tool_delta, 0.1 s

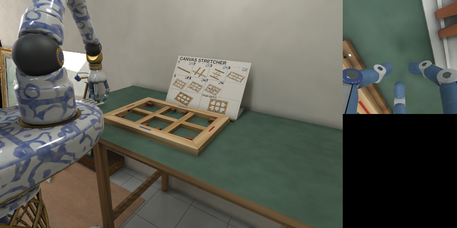R -359 336 994, 1 100 -2, -15 2 99, 28, tips 0 -21 147, 20 12 146, -20 11 147. Base. Camera 404, 1 38 92, 100 -3 0

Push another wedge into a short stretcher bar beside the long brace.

R545536499499500512501t500500500i500500500m500499501 B500500500
